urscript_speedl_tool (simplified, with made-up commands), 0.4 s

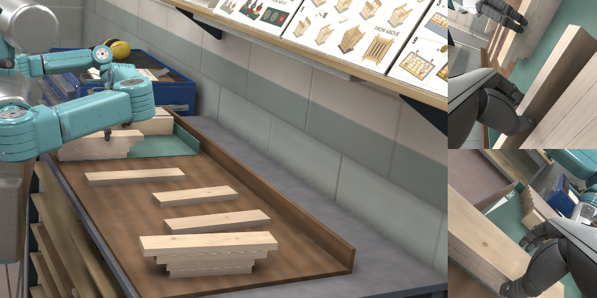R -299 606 1947, 0 100 0, -41 0 91, 68, tips 15 5 124, 21 89 126, 4 88 125. L -266 630 2155, 31 94 14, -41 0 91, 12, tips 15 -33 125, 20 -59 126, 4 -60 125. Base. Camera 696, 3 31 95, 100 -10 0

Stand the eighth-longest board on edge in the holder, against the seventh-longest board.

right: speedl(in_tool([-0.004, -0.001, 0.007, 0.00, 0.00, 0.00]), a=5)
right: rq_move(74)
right: set_thumb([0.000, 0.000, 0.000])
right: set_index([0.000, 0.000, 0.000])
right: set_middle([0.000, 0.000, 0.000])
left: speedl(in_tool([-0.016, 0.000, 0.019, 0.00, 0.00, 0.01]), a=5)
left: rq_move(255)
left: set_thumb([0.000, 0.000, 0.000])
left: set_index([0.000, 0.000, 0.000])
left: set_middle([0.000, 0.000, 0.000])
set_base([0.000, 0.000, 0.000])
